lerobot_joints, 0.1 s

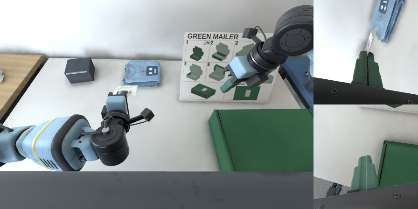R joints 96 55 -72 117 86 -82 40, 462 -210 1024, 16 25 -95, 35 -92 -18, 0. L joints 70 33 -86 131 -18 -99 -5, 470 110 980, 95 4 -32, -32 -1 -95, 0. Torso joints 469. Base. Head 0 54. Camera 145 0 1378, 58 0 -81, 0 -100 0
{"right_j1.pos": 95.8, "right_j2.pos": 55.4, "right_j3.pos": -72.0, "right_j4.pos": 116.6, "right_j5.pos": 86.1, "right_j6.pos": -82.4, "right_j7.pos": 40.2, "right_grip.pos": 0, "left_j1.pos": 69.8, "left_j2.pos": 33.1, "left_j3.pos": -86.0, "left_j4.pos": 131.0, "left_j5.pos": -17.8, "left_j6.pos": -98.9, "left_j7.pos": -4.9, "left_grip.pos": 0, "t1.pos": 468.7, "forward.pos": 0.0, "left.pos": 0.0, "turn_left.pos": 0.0, "pan.pos": 0.1, "tilt.pos": 54.2}

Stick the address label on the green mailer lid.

{"right_j1.pos": 95.9, "right_j2.pos": 55.5, "right_j3.pos": -72.0, "right_j4.pos": 116.7, "right_j5.pos": 86.2, "right_j6.pos": -82.4, "right_j7.pos": 40.3, "right_grip.pos": 0, "left_j1.pos": 69.7, "left_j2.pos": 26.6, "left_j3.pos": -86.3, "left_j4.pos": 129.1, "left_j5.pos": -18.0, "left_j6.pos": -102.4, "left_j7.pos": -6.2, "left_grip.pos": 0, "t1.pos": 468.2, "forward.pos": -0.1, "left.pos": -0.2, "turn_left.pos": 0.0, "pan.pos": 0.1, "tilt.pos": 54.1}
